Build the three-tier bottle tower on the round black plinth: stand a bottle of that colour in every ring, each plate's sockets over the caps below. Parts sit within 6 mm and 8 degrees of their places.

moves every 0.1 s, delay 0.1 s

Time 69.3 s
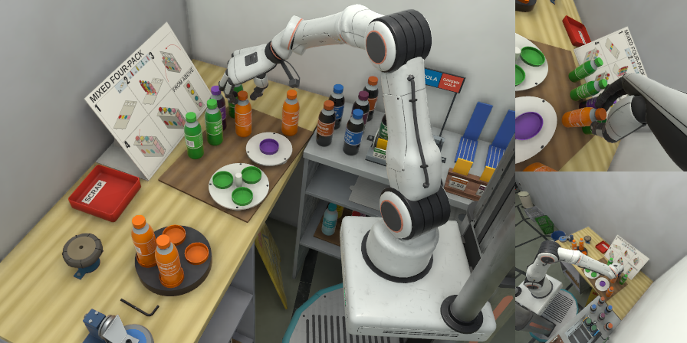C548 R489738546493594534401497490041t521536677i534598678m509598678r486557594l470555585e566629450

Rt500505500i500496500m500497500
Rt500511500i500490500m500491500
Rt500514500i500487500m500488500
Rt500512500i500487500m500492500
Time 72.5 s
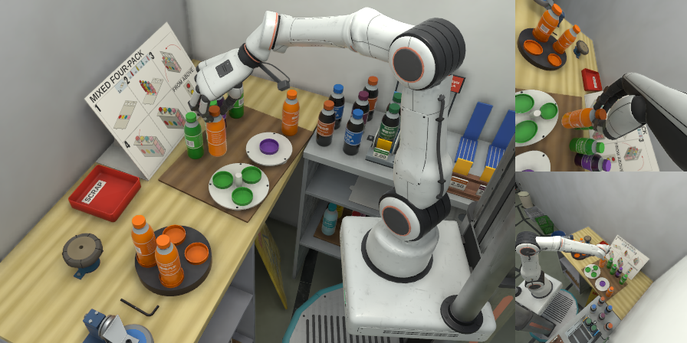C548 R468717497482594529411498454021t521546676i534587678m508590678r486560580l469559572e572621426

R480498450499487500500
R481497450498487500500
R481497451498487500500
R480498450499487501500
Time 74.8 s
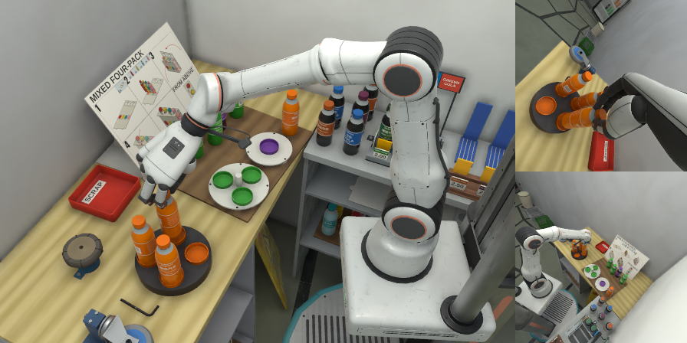C548 R444727438472594517442497419021t521546676i534587678m508590678r486560580l469559572e563622421

hold
hold
R501503500
R502508500499500500500
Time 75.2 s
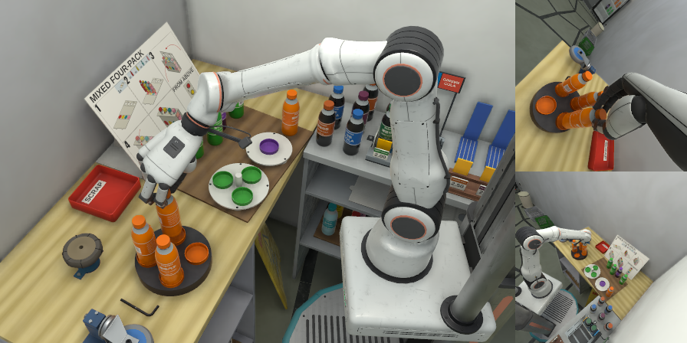C548 R444727438472594517442497419021t521546676i534587678m508590678r486560580l469559572e563622421

R502511500i497488496m500486494r499501499
R502510500
R502508500
R501508500t501519494i498491497m500489496
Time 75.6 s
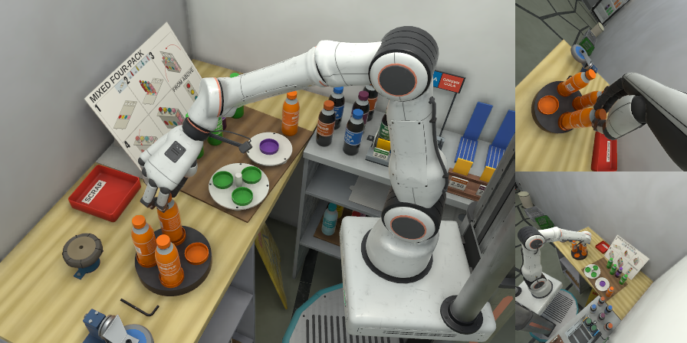C548 R444732438472595516442496419021t521546676i534587678m509590678r485561579l469559572e561622422

Rt500507498i499497499m500496498
Rt500499500i500501500m500501500
Rm500501500
Rt500498500i500502500m500502500
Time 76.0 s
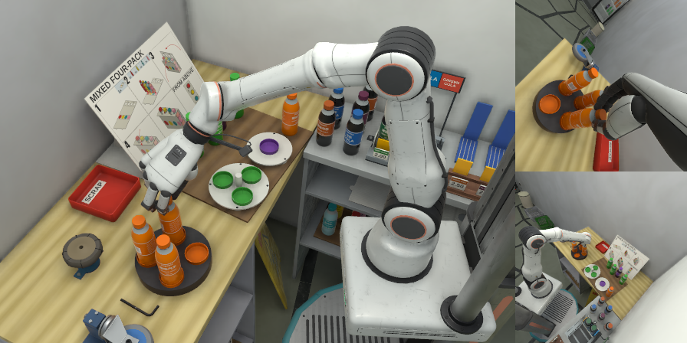C548 R444733438472595516442496419024t521544676i534589678m509591678r485561579l469559572e561623423

R501500500t500498500i500502500m500502500
Rt500494500i500506500m500505500r500499502l500499502
Rt501493500i500508500m500506500
Ri500505500m500503500r501497508l501497507
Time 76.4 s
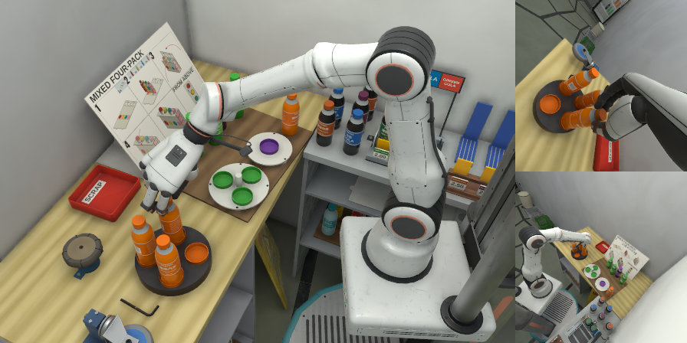C548 R444733438472595516442496419035t521539676i534595678m509596678r485560581l468558574e561623423

Rr500498506l501499504
Rr500499504l502497505
Rr500500503l501498504
Rl501498504
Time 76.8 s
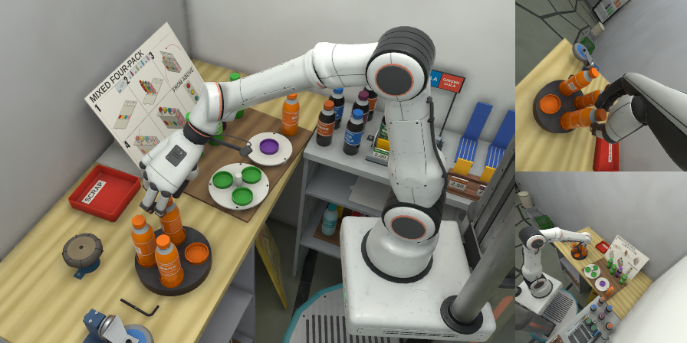C548 R444733438472595516442496419039t521536676i534597678m509597678r486558588l470555580e561623423

Rr500500503
Rr500500503l501500502
R501498500t500497500i500503500m500503500r500500503l500501502
R501493500t500494500i500506500m500506500r500500503
R501486500t500495500i500505500m500505500l500501501
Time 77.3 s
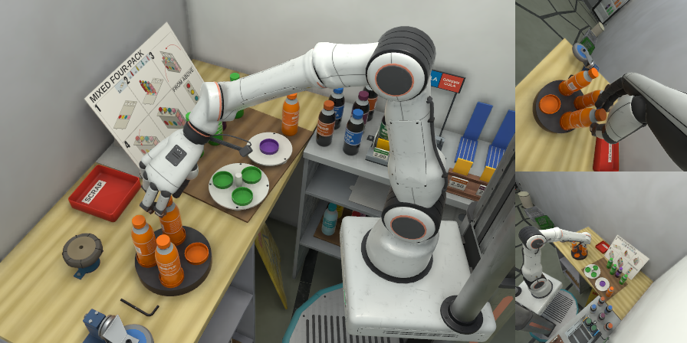C548 R444732438472595516442496419045t521533676i534599678m509600678r486558593l470555584e561622422

R501475501
R503465503
R509459510500502500500
R515458520500505500500
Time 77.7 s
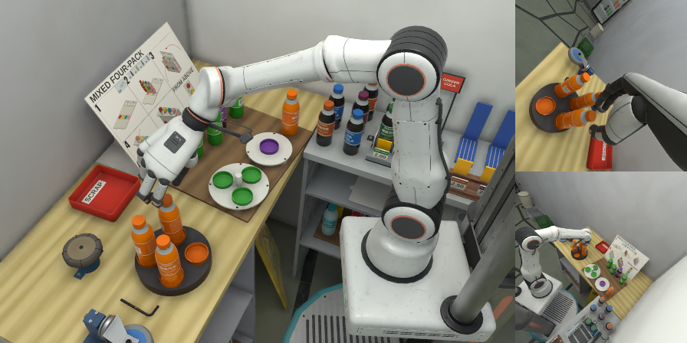C548 R446719440471594516441496419050t521531676i534602678m509602678r486558593l470555584e567621420

R523467531500508500500
R529481538500511499500
R532493541500513499500
R533500542500513499500
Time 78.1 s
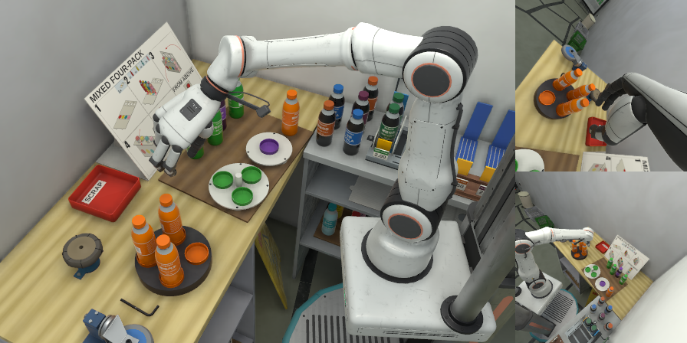C548 R457709455474594520430496429050t521531676i534602678m509602678r486558594l470555584e577619417

R534503544500513499500
R533503543501513499500
R533503543501513499500
R533503543501513499500
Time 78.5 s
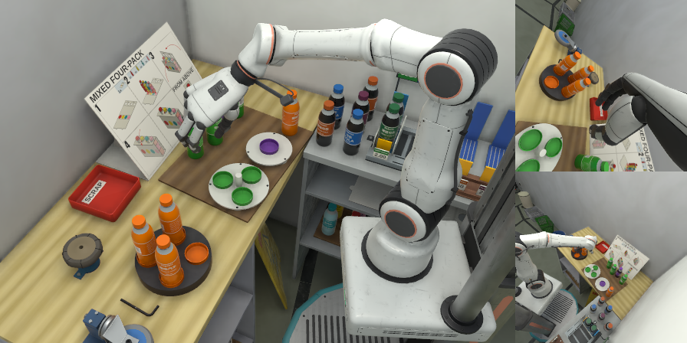C548 R471710474478594524418495443050t521531676i534602678m509602678r486558594l470555584e582619415

R533504543501513498500
R533503544501514498500
R532503543501513499500
R533503544501513499500
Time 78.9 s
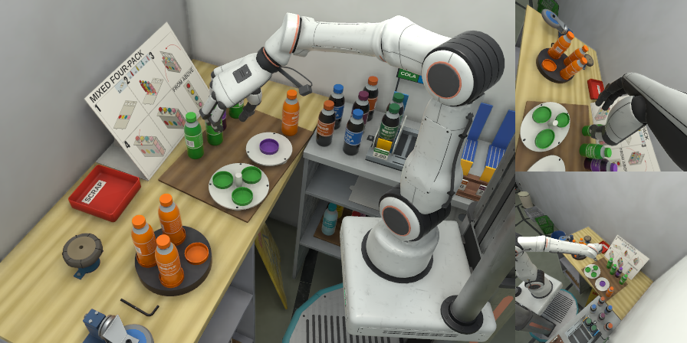C548 R485711493483595528408495460050t521531676i534602678m509602678r486558594l470555584e583619414

R533503543501513499500
R533503543501514499500
R532503542501513499500
R533503544501513498500
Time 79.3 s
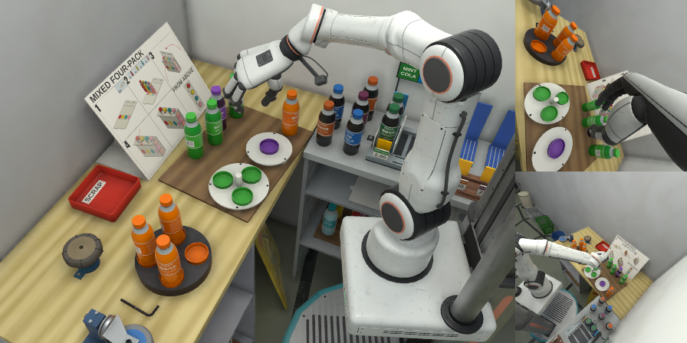C548 R501713514490595530402496481050t521531676i534602678m509602678r486558594l470555584e582619417

R533503544501513498500
R532504543501514499500
R532504543502513499500
R532505543502513499500
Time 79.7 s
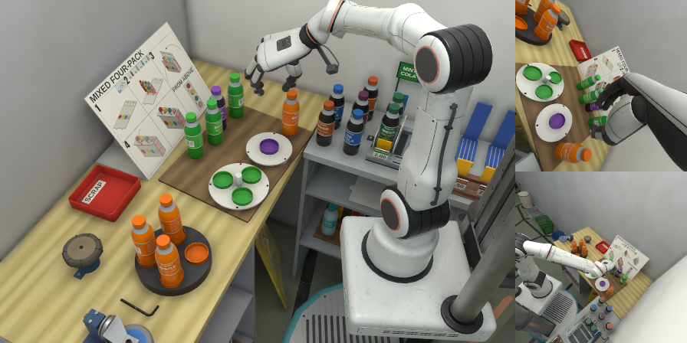C548 R514714530496595532400497498050t521531676i534602678m509602678r486558594l470555584e581620423

R529508539501511499500
R526512535501509499500
R519517525501506499500
R513520516
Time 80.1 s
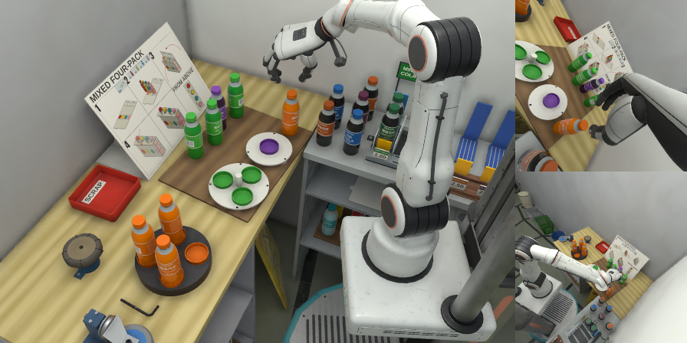C548 R525719545500595532401497511050t521531676i534602678m509602678r486558594l470555584e580621432

R507519507
R503514502
R501509500
R500505499
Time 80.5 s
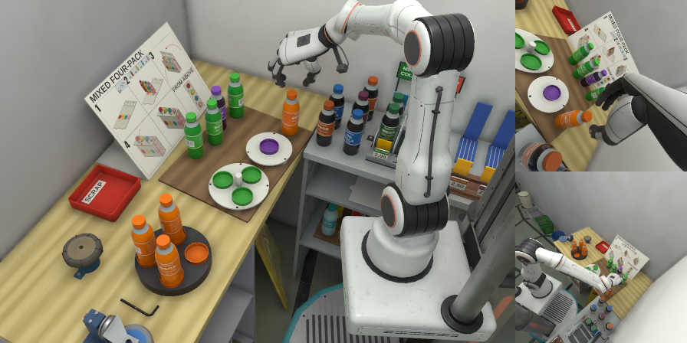C548 R527725548501595532401497511050t521531676i534602678m509602678r486558594l470555584e579622436

R500502499
R500500499
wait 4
R499499498
hold
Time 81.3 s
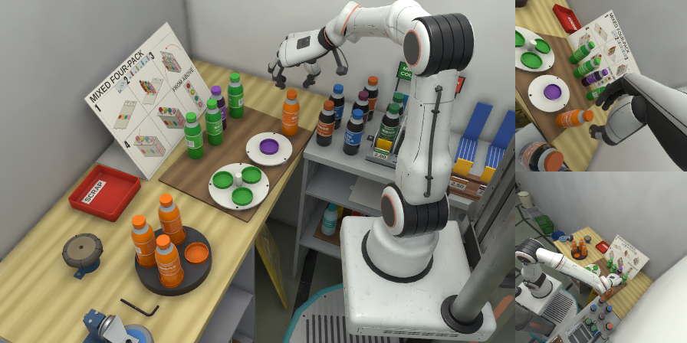C548 R527726547501595533401497511050t521531676i534602678m509602678r486558594l470555584e579622436

hold
hold
R499504499t500502500m500499500
R499509499t500508499i499497500m500496499r500500499l501500499
R500515499t500503500i500498500m500497500r500499500l501500500
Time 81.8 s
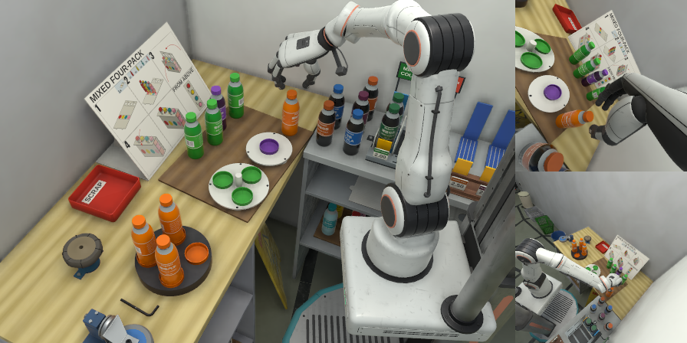C548 R526727547501595533401497511049t521532676i534602678m509602678r486558593l470555584e579622437

R500518498t500504499i500498499m500497499
R500519498t501511498i500494499m500494498r500500497l500501497
R500515499501501500500t500500501i500499500m500499500r499500500l500500501
R500512499t500505500i499497500m500497500r500501498l500500498
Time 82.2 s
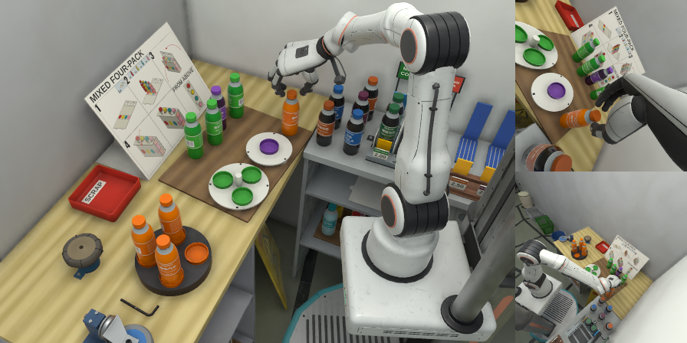C548 R526735547501595533401498511034t522541675i534597677m509596676r486557592l470556583e578623440

R500508499t499493502i500502501m500503502r500500502l500500502
Rm500502501
R500500499
hold
